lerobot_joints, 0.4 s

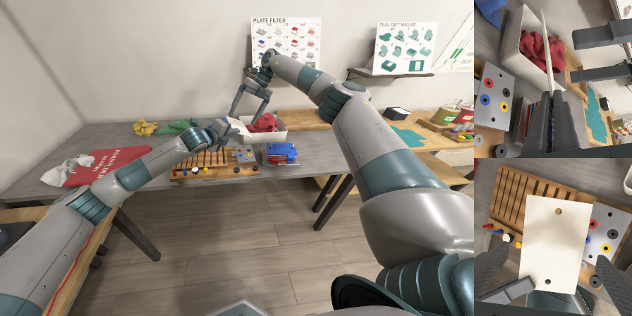R joints 96 32 -85 46 -66 90 17, 793 -275 259, 4 45 -89, 0 -89 -45, 120. L joints 68 10 -71 94 -147 44 -72, 727 -220 230, 57 -74 -35, -3 -45 89, 3. Torso joints 680. Base. Head -18 41. Camera 137 -28 613, 72 -24 -66, -31 -95 0
{"right_j1.pos": 96.4, "right_j2.pos": 32.1, "right_j3.pos": -85.4, "right_j4.pos": 46.4, "right_j5.pos": -66.5, "right_j6.pos": 90.0, "right_j7.pos": 17.0, "right_grip.pos": 94, "left_j1.pos": 67.9, "left_j2.pos": 10.1, "left_j3.pos": -70.5, "left_j4.pos": 93.8, "left_j5.pos": -146.5, "left_j6.pos": 43.5, "left_j7.pos": -71.6, "left_grip.pos": 3, "t1.pos": 679.6, "forward.pos": 0.0, "left.pos": 0.0, "turn_left.pos": 0.0, "pan.pos": -18.3, "tilt.pos": 40.8}

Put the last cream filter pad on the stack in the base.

{"right_j1.pos": 93.8, "right_j2.pos": 32.0, "right_j3.pos": -85.5, "right_j4.pos": 48.8, "right_j5.pos": -67.0, "right_j6.pos": 87.0, "right_j7.pos": 17.7, "right_grip.pos": 94, "left_j1.pos": 67.9, "left_j2.pos": 10.1, "left_j3.pos": -70.5, "left_j4.pos": 93.8, "left_j5.pos": -146.6, "left_j6.pos": 43.5, "left_j7.pos": -71.6, "left_grip.pos": 0, "t1.pos": 679.6, "forward.pos": -0.1, "left.pos": 0.0, "turn_left.pos": 0.0, "pan.pos": -18.3, "tilt.pos": 40.8}
